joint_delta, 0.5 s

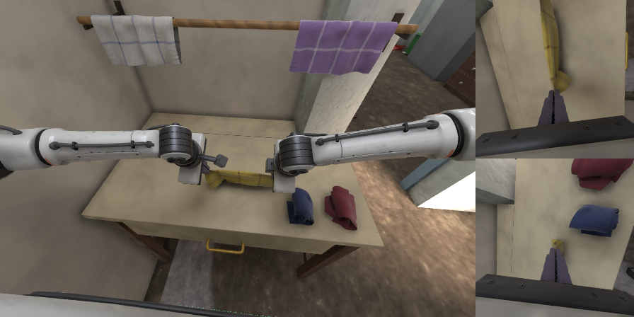R joints 94 24 -115 109 56 -67 6, 504 -80 881, 46 0 -89, -89 0 -46, 2. L joints 77 42 -95 114 49 -75 -11, 505 153 880, 45 0 -89, -89 0 -45, 2. Torso joints 392. Base. Head 6 49. Camera 148 8 1358, 66 7 -75, 10 -100 0

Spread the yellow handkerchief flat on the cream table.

R449491464560368461614503 L441514461566362492589502 B500500500
